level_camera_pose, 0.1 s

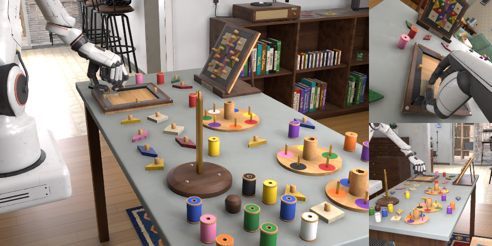R -274 465 1477, 5 100 0, 100 -5 5, 4, tips 24 48 154, 26 82 157, 9 64 89, -14 61 79, -31 60 72. Base. Camera 1246, -1 37 93, 100 1 0
R432616619505600500600495505004t500500500i500500500m500500500r500500500l500500500 B500500500

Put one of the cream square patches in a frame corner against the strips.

R432612619505600500600495505014t500493500i499510499m500498508r500496505l501497504
